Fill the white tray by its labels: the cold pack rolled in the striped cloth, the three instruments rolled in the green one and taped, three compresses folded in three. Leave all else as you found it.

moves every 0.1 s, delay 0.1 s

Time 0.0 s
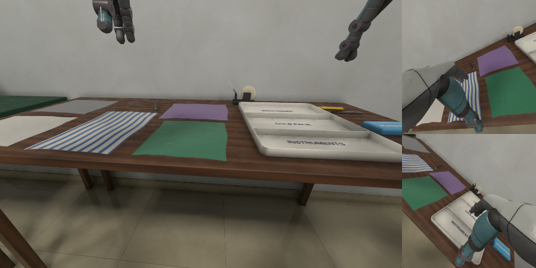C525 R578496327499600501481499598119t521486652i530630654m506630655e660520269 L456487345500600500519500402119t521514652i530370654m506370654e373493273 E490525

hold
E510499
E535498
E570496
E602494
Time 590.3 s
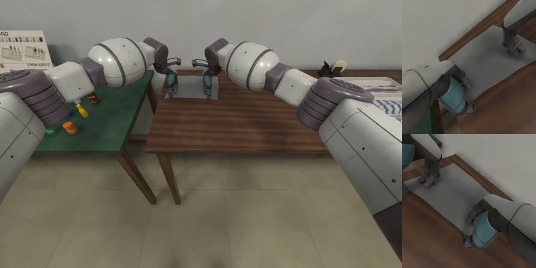C549 R509626435503598480490521597039t521528653i530587654m506588654e578563329 L457626437498598479490479403039t521472653i530412654m506412655e400556323 E500549

L500502499
R501502496 L500502495500500501500
R501502490 L499502490
R501503482 L499502483
R501503477i501501500 L500502477
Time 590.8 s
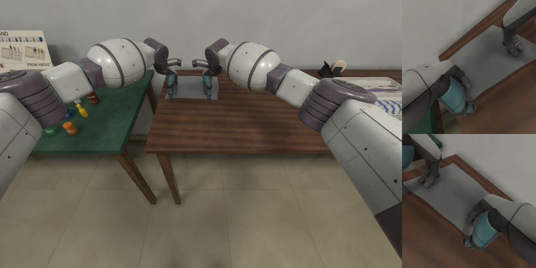C549 R509626434502598480490520597040t521528653i530588655m506588654e580563328 L457626435498598480490480403040t521472653i529412654m506412655e398556322 E500549

R502503473499500500500 L500502472
R501503470 L500502470i501500501
R501503470e523502491 L500502469e477498487
R501503470e521501491 L500503469e478497488
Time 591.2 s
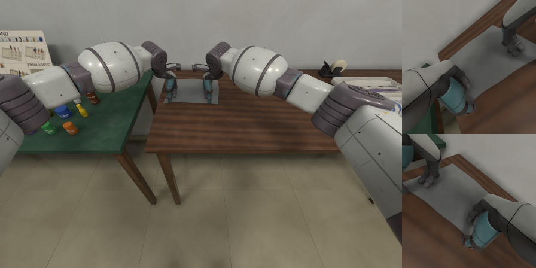C549 R509626424502598481489520598040t521528653i530589655m506588654e590566325 L457626425498598480490480402040t521472653i529412654m506412655e388556317 E500549

R501503470i499500500e520502491 L500503469e479498488
R501503469e519503491 L500503468e481500488
R502503470e518503491 L500503468e482500488
R501503470e517503491 L500503469e483500488
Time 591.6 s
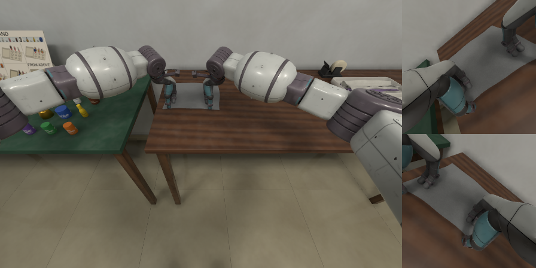C549 R509626413502598481490519598040t521528653i530589655m506588654e599566321 L458626414498598481490481402040t521472653i530412655m506412655e379555311 E500549

R501503470e516503491 L500503469e484500488
R501503469e516502491 L500503469i499500499e484500488
R502503469e516502491 L500503468e484500488
R502503469e515503491 L500503468e485500488
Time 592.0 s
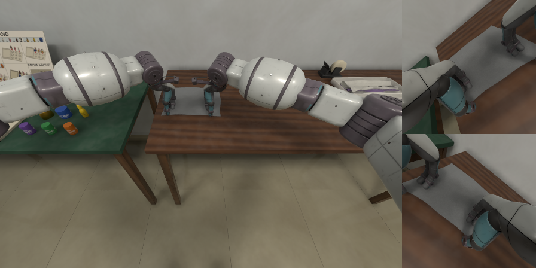C549 R510626401502598481490519598040t521528653i530588655m506588654e606567317 L458626402498598481490481402040t521472653i530412655m506412655e372555306 E500549

R502503470499500500500e514503491 L500502469499500500500i500499500
R501503470e514502491 L500502469500500500500
R501503470499500500500 L500503469
R501503469500500500500 L500503469
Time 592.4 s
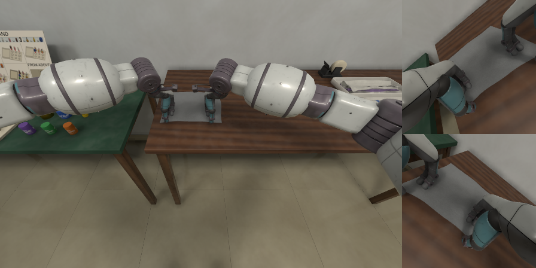C549 R510626389502598481489519598040t521528653i530588655m506588654e612568313 L459626389498598481490481402040t521472653i530412654m506412655e365555301 E500549

R502503469i500499500 L500503469500500500500
R502503469 L500503469i500500501
R502503470499500499500e511500492 L500503468e488498488
R501503470500500499500e511500492 L499503468499500501500
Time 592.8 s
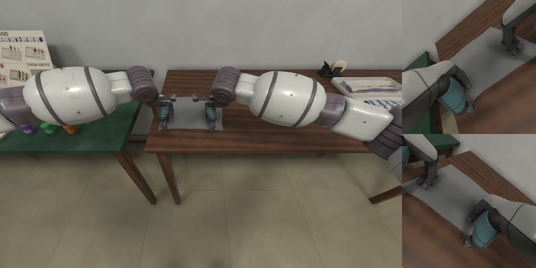C549 R510626377501599483489517598040t521528653i530588655m506588654e618570309 L459626376499599483490483402040t521472653i530412654m506412655e360556295 E500549

R501503470e510501492 L500503468500500501500
R502503470e510503492 L500504469
R502503471500500500500e508501493 L500504470
R502503474e508502493 L499504473499500500500
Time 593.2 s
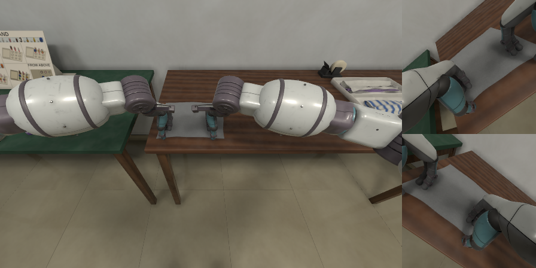C549 R511626365501599484489516598040t521528653i530588655m506588654e622570306 L459627364498599485490485402040t521472653i530411655m506412655e355556290 E500549

R501503479 L499504478
R500503485 L499504484i500501500
R501503492i500501500 L499504492499500501500
R501503497
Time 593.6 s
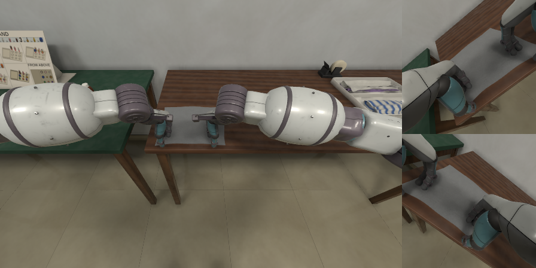C549 R511626355501599485489515598040t521528653i530588655m506588654e625571304 L460626354499599485490485402040t521472653i530411655m506412655e352556286 E500549

R501503500499500499500
hold
R501503499500500499500 L499504498
R501504493504500500500 L499505493503500500500
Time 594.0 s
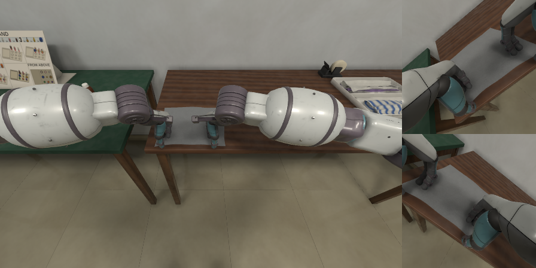C549 R511626354501599485489515598040t521528653i530588654m506588654e625571304 L460626353499599486490485402040t521472653i530412655m506412655e352556286 E500549

R501506487509500501500 L499506487507500500500
R501507484514500501500 L498507484512500499500i500500499
R501508485516500501500i500499501 L498509486515499499500
R501509488516500502500e509513486 L498509488517499498500
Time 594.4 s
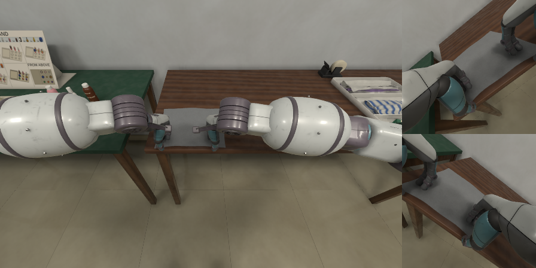C549 R511627351500600498489502599040t521528653i530589654m506588654e627574300 L460627350500600496489496401040t521472653i530412655m506412655e349558282 E500549

R501509490516501502500i500497500e508513487 L499509490517500498500i499501500
R501510491516501501500e505515488 L499509491516500498500
R500509491515500501500i500495499 L499509492516500499500i500500501m500500501
R500509493514500501500 L499509493515500498500m500502500
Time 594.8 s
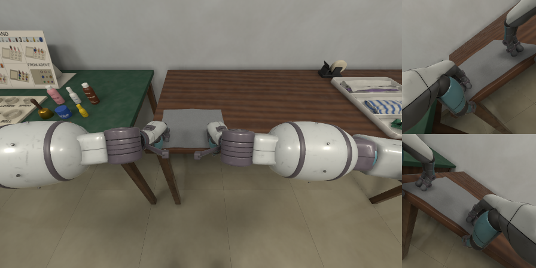C549 R511629348497598522490478597041t521528653i530590655m506589654e631579295 L459629346502598520490521403040t521472653i529412654m506411654e346564274 E500549

R501509494513500502500t500501500i499496499 L500509494514500498500t501498500m500501500e496514487
R500508496512500502500i499498500m500499500 L500508496513500498500i500502500e498512490
R500507497510500501500t500506499i500496499m500498499 L500507497511500499500t501492499i500506499m500505499
R500506498509500501500t501512498i500491499m500495499 L499506499510500499500t500498500i500504500m500501500
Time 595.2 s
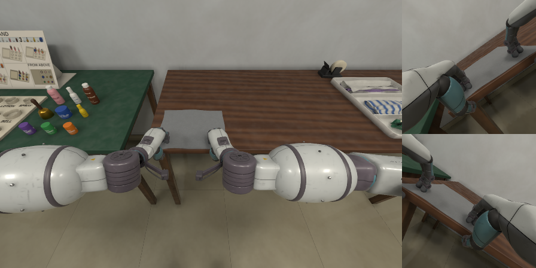C549 R512631346496592539490461591040t521528653i530587655m505590655e632585290 L460631345504592538490539408041t521471653i530412655m506409655e344569269 E500549

R500505499509500501500t501514497i500490498m501494499 L499505499509500499500t500498499i500503499m500502499
R500504498509500501500t501516496i500487497m501493499e500508495 L499504498509499499500t500492499i500507499m500504499
R500504497508500501500t501512497i500487497m500494499e499507496 L499504497509499499500t500499500i500503500m500503500
R500504497508500501500t500505499i500492498m500497499e499508495 L500503497509500499500t500499501i500504500m500506500
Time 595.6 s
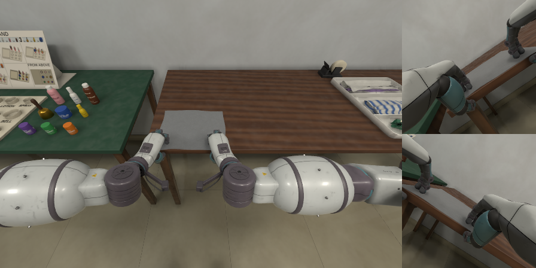C549 R511631346494584553490446584022t522541651i530582654m506585653e632589287 L460632344505585553491553416032t522466652i530415654m506412654e344574266 E500549

R500504497508501501500t500499501i500497500m500499500e499509494 L500502497508500499500t500505501i500499500m500505501
R500504497507501501500t499495502i500500501m500501501 L500502497507500499500m500505500
R500503497506500500500 L500502497507500499500m500505500
R500503497506500500500t500498501i500498500m500499501 L500502496506500499500m500506499
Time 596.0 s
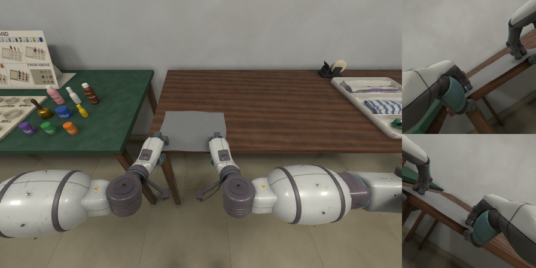C549 R511632344493578563492437577018t522542651i530579654m506582653e632593285 L460632343506578562492563422031t522467653i530416655m506416655e344577263 E500549

R499502497506500500500t500502500i500495499m500498500 L500502496505500500500m500506499
R499501497505500501500t501504499m500497500 L499502497505500500500t500495499i500502500m500502499
R500501497504500501500t500499501i500498500m500499500 L500502497505500499500t501488497i500507498m500503498
R500502498503500500500t499500502i500497501m500496501 L500501498t500497500i500503500m500501500
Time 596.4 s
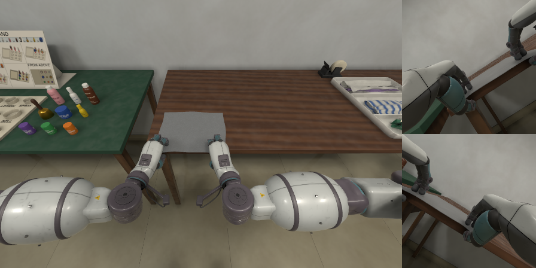C549 R511632343493573568492431572019t522541652i530578654m506581654e632595283 L460632342507573568492568427031t521468653i530415655m506420655e344580262 E500549

Lt500498501i500503500m500501500
Rt500501500m500495500 Li500501501m500499500
Rt501508498i500493498m500496499 Lt500498501i500504501m500499500
Rt500500499i500497499m500496499 Lt500496500i500504500
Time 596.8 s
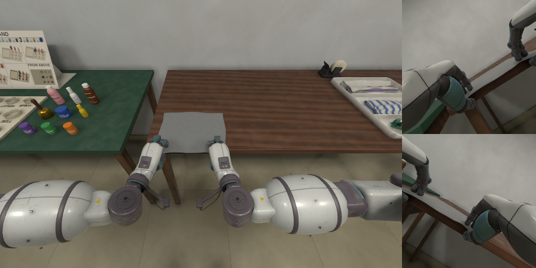C549 R511632343492570571492429570017t521541654i530577655m506579655e632596282 L460632341507571570493571430022t522463653i530420654m506420654e344581261 E500549

Rt500498500m500495499 Lt500497499i500501499m500501500
Ri500498499m500495499 L499501501t501488497i500507498m500505499
Ri499497499 Lt499499500i500502500m500501500
Rm500494498 Li500503500m500504500
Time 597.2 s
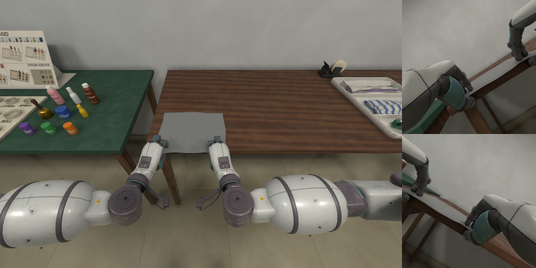C549 R511632343492570571492429570015t521541653i530576655m506578655e632596282 L460632342507571570493571430016t522458652i530422654m506421654e344581261 E500549

Lt500499499m500502499
Rm500493497 Lt500496499i500504499
L499502501t501494499m500503499
Rm500493497 Lt500497500m500502500
Ri501497500m501493498
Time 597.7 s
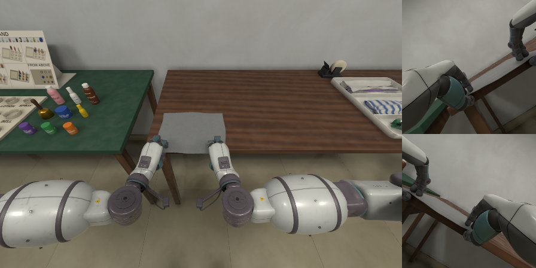C549 R511632343492570571492429570015t521541653i529575654m505577655e632596283 L460632342508571570493571430011t522455652i530424655m506423654e344581261 E500549

Rm501493498
hold
R500502502497500500500t500496501i500502500m500497498 L500501502498500501500
R500499504495500500500t500496500i500503499 L500498504496500501500t500502500i500501500m500501500
R499497505494500500500t500497500m500498498 L501495506495500501500t500506500i500499500m500499500
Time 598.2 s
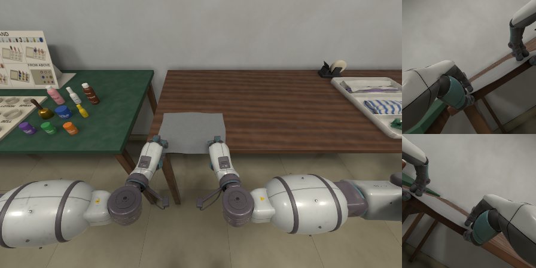C549 R511631343492571570492429570015t521540653i530575655m506576655e632596283 L460632342507571570493570429011t522455653i530424654m506423654e344580261 E500549

R499495504i500503500m500500499 L501494505t499508500i500496500m500497500
R500494502i500501500 L500493503t499505500i500497500m500498500e499493504
R500494501m500503501e501495504 L500494501
R500495500t500503500i500498500m500500501 L500495500i500503500m500503500
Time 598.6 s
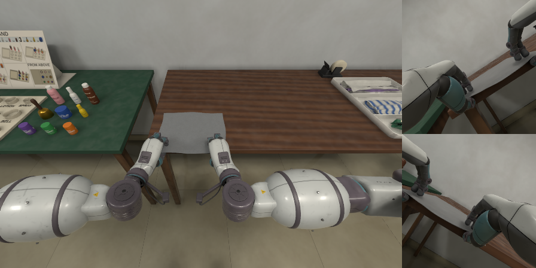C549 R511630344492574567492433574018t521537653i530578654m506574653e632594284 L460630343507574567492567426020t522463653i530422654m506421654e344578262 E500549

R500496500i499500500m500502501 L500498499t500495499i500502500m500501500
R501499499t501508498i499496499m500499500 L499499499t501492499i500503499
R501500498t500501500i500499500m500499501 L500499498m500500499
Rt500503501i500497501m500496501 L500500498
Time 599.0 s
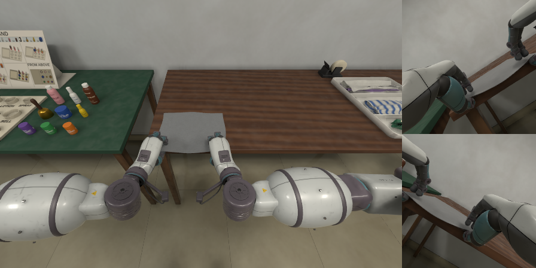C549 R511628344492574567492433574015t522541653i529577654m506576654e632593284 L460628343507574567492567426017t522461653i530424654m506423654e344577262 E500549

R500500498t499501501 L500501498i500501500m500501500
Rt500503500i500496500m500495500
Rt500505500i500494500m500494500
Ri500494500m500494500 Lt500498500i500501500m500501500
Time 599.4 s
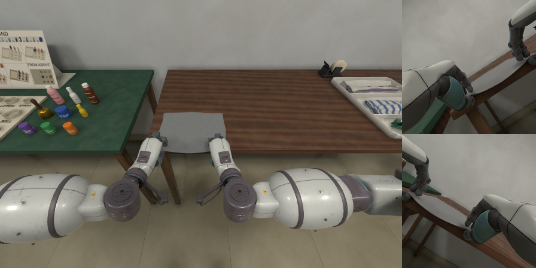C549 R511628343492574567492433574009t521544653i530574655m506572655e633593284 L460628342507574567492567426012t522457652i530426654m506423654e344577262 E500549

Rt500504500i500495500m500494500
Rt500505500i500494500m500494500 Lm500501500
Rt500500499i500494500m500494500 Lt500498499i500501500m500502500
Rt500500499i500493499m500495499
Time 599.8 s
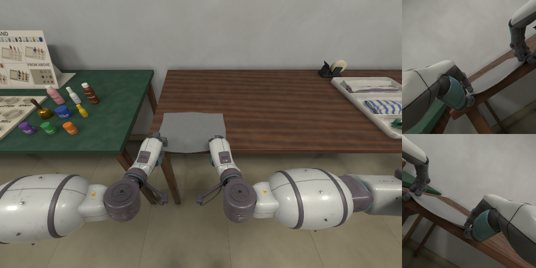C549 R511628343492574567492433574000t522546654i530568655m506565655e633593284 L460628342507574567492567426010t522456652i530427654m506424654e344577262 E500549

R500501500t500510497i500493497m500496498 Li500501500
Rt500513497i500494497
Rt501514497m501497498 Lt499498500i500501500
Rt501514496i499493497 Lt500497500i500501500
